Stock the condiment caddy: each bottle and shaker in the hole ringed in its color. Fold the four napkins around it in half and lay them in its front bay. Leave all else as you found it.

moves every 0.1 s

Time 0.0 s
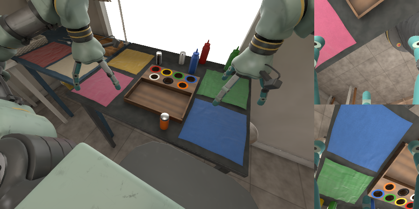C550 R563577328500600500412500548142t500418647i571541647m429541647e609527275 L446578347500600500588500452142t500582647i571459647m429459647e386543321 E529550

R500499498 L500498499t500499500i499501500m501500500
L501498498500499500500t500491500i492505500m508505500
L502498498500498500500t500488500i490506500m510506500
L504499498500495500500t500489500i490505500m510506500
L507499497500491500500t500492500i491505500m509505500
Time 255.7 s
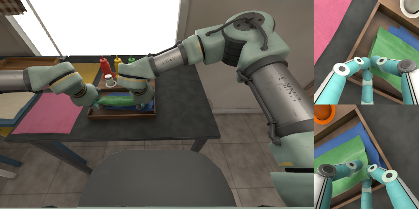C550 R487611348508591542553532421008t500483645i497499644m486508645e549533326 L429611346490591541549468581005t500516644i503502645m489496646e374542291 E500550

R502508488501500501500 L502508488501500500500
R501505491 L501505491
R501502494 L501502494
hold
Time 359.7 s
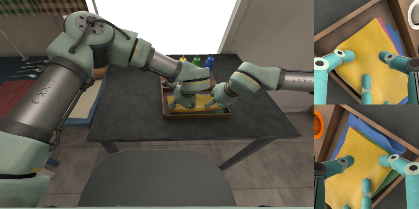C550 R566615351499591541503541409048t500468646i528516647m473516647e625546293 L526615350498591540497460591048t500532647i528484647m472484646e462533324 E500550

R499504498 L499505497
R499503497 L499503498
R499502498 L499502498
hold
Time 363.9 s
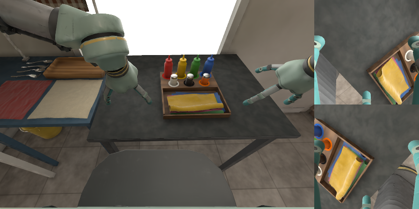C550 R594580334499591541503541409142t500418647i571541647m429541647e642541260 L475581334499591540498460591142t500582647i571459646m429459647e408507307 E500550

hold
hold
hold
hold
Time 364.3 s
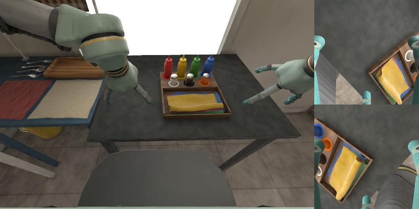C550 R594580334499591541503541409142t500418647i571541647m429541647e642541260 L475581334498591540497459591142t500582647i571459646m429459647e408507307 E500550

hold
hold
hold
hold
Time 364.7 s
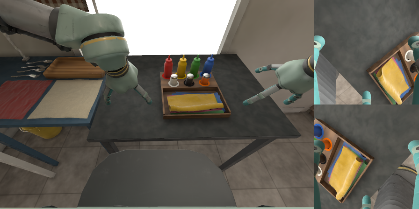C550 R594580334499591541503541409142t500418647i571541647m429541647e642541260 L475581334498591541497459591142t500582647i571459646m429459647e408507307 E500550

done
